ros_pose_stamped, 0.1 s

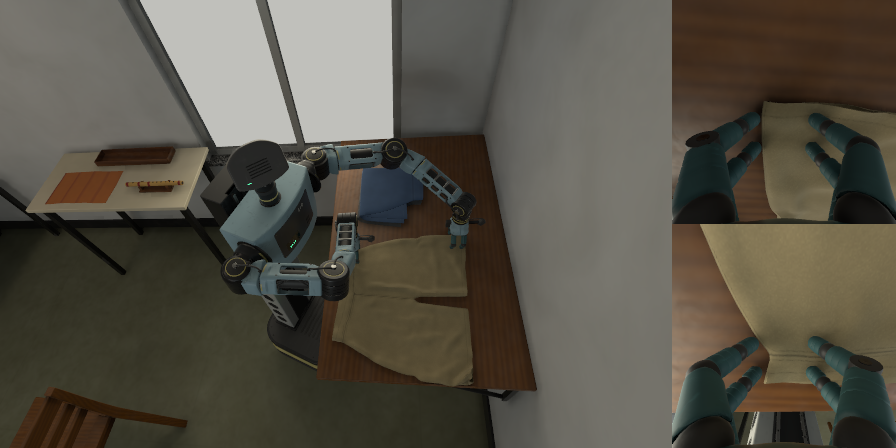R 227 136 16, 0 0 -100, 37 -93 0, 50, tips 18 -34 131, 19 33 131, -19 33 130, -19 -33 131. L 575 351 16, 0 0 -100, 39 -92 0, 50, tips 18 33 131, 19 -33 131, -19 -34 131, -19 33 131. Base. Camera 676 -519 1326, -36 47 -81, 89 45 -13
right_pose: {position: {x: 0.2274, y: 0.1358, z: 0.0161}, orientation: {x: 0.982, y: 0.191, z: 0.000, w: 0.002}}
right_gripper: {position: 0.0502}
right_thumb: {thumb_x: 0.0184, thumb_y: -0.0336, thumb_z: 0.1308}
right_index: {index_x: 0.0186, index_y: 0.0327, index_z: 0.1310}
right_middle: {middle_x: -0.0186, middle_y: 0.0330, middle_z: 0.1304}
right_ring: {ring_x: -0.0186, ring_y: -0.0333, ring_z: 0.1306}
left_pose: {position: {x: 0.5753, y: 0.3510, z: 0.0161}, orientation: {x: 0.981, y: 0.196, z: -0.001, w: 0.002}}
left_gripper: {position: 0.0498}
left_thumb: {thumb_x: 0.0181, thumb_y: 0.0331, thumb_z: 0.1314}
left_index: {index_x: 0.0186, index_y: -0.0328, index_z: 0.1313}
left_middle: {middle_x: -0.0186, middle_y: -0.0339, middle_z: 0.1311}
left_ring: {ring_x: -0.0186, ring_y: 0.0328, ring_z: 0.1313}
base: {forward: 0.0000, left: 0.0000, turn_left: 0.000}

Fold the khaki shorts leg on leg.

right_pose: {position: {x: 0.2274, y: 0.1363, z: 0.0145}, orientation: {x: 0.982, y: 0.190, z: -0.001, w: 0.001}}
right_gripper: {position: 0.0510}
right_thumb: {thumb_x: 0.0184, thumb_y: -0.0342, thumb_z: 0.1308}
right_index: {index_x: 0.0186, index_y: 0.0338, index_z: 0.1310}
right_middle: {middle_x: -0.0186, middle_y: 0.0331, middle_z: 0.1315}
right_ring: {ring_x: -0.0186, ring_y: -0.0334, ring_z: 0.1306}
left_pose: {position: {x: 0.5754, y: 0.3515, z: 0.0133}, orientation: {x: 0.980, y: 0.197, z: -0.003, w: 0.000}}
left_thumb: {thumb_x: 0.0186, thumb_y: 0.0333, thumb_z: 0.1314}
left_index: {index_x: 0.0186, index_y: -0.0326, index_z: 0.1309}
left_middle: {middle_x: -0.0186, middle_y: -0.0338, middle_z: 0.1312}
left_ring: {ring_x: -0.0186, ring_y: 0.0332, ring_z: 0.1315}
base: {forward: 0.0001, left: -0.0001, turn_left: 0.000}
